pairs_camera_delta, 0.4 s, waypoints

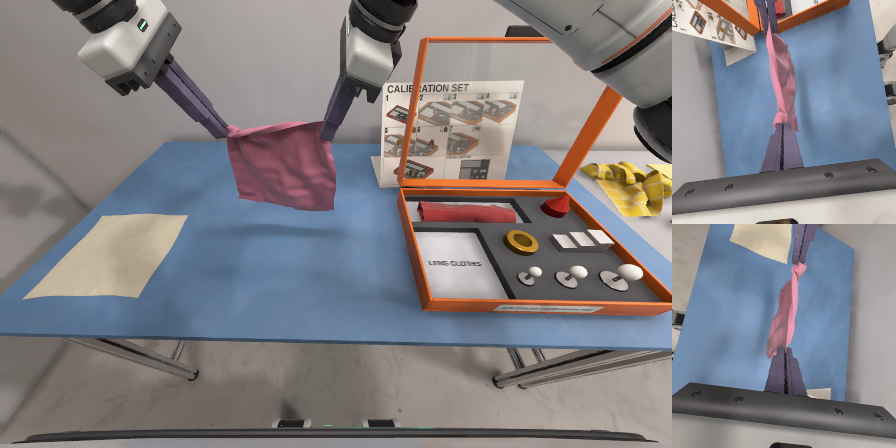R -15 -167 401, -35 38 86, 1 -91 41, 2. L -211 -172 404, 27 40 88, -2 91 -41, 2. Base. Head 0 48. Camera 472, 0 -67 -74

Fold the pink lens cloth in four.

R: position x=+0 y=-1 z=+1 rotation rx=+0.3 ry=+0.5 rz=-0.2 grip=-2 | L: position x=+0 y=+0 z=+1 rotation rx=+0.2 ry=-0.5 rz=-0.1 grip=-2 | base forward=+0 left=+0 turn_left=+0.0
